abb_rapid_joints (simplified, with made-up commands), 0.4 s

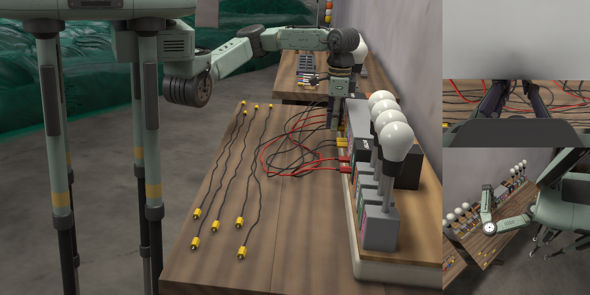R joints -46 102 77 113 -106 -97 -46, 649 -93 101, 0 0 -100, -41 -91 0, 21. Torso joints 592. Base. Camera -55 -1389 588, 25 90 -37, 97 -26 2
MoveAbsJ [-46.2,101.7,76.7,113.5,-106.2,-97.3,-45.7], v10, fine, tool0;
g_MoveTo 20.5;
Set_torso [591.9];
Set_base [0.0,0.0,0.0];

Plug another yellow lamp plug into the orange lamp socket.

MoveAbsJ [-46.2,102.5,75.1,112.8,-107.5,-98.5,-45.1], v20, fine, tool0;
Set_base [0.1,0.0,0.0];
